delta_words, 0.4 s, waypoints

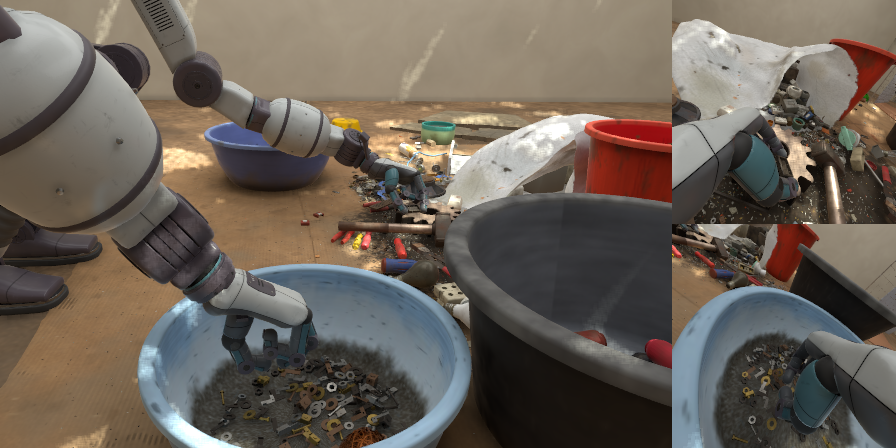R -77 442 542, 0 100 1, 98 0 20, 0, tips 24 46 134, 27 72 136, 9 55 79. L 217 454 1229, 25 66 -71, -94 0 -34, 23, tips 24 -27 153, 23 -84 155, 9 -56 78. Camera 512, 1 38 92, 100 -2 0

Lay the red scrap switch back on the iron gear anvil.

R up 59 open 11t500490500i499509499m500499513 L left 5 up 43 away 14 tipaway 0 open 14t498508501i499489500m500500509
